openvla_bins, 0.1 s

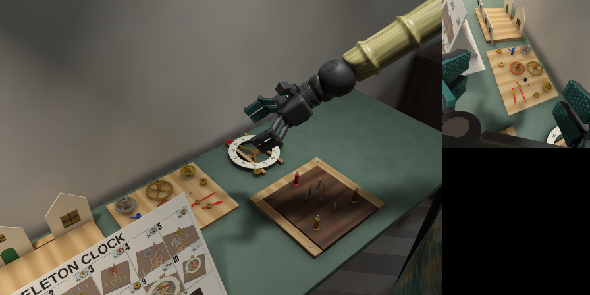R 77 -41 981, -80 51 32, -8 -63 77, 112. Base. Camera 918, -3 -77 -64

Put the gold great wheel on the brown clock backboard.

128 128 129 128 128 128 255 128 128 128
